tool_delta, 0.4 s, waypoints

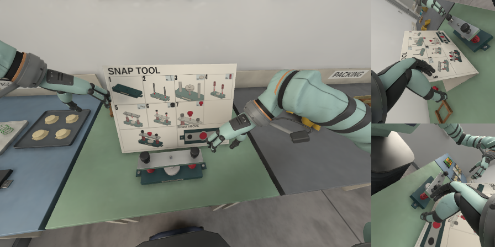R 120 312 183, -1 100 0, -99 -1 -16, 43, tips 13 11 105, 17 67 105, 3 67 105. L -251 244 265, -10 97 23, -93 -2 -36, 57, tips 12 -4 105, 18 -74 106, 3 -74 105. Base. Camera 1243, 3 76 65, 100 -4 0

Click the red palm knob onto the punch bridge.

R500492505501500503501t500499500i500501500m500501500 L415525539500502501501t500500500i500500500m500500500 B500500500
